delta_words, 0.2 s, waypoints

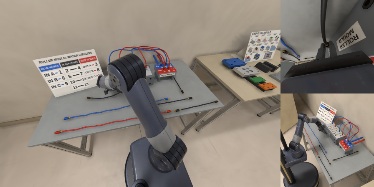R -121 569 520, 48 76 45, -69 0 73, 15. Base. Head -11 50. Camera 1425, 0 77 64, 100 0 0

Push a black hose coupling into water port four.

R up 23 near 5 tipnear 4 cw 8 tipleft 4 close 15 B500500500 E504500
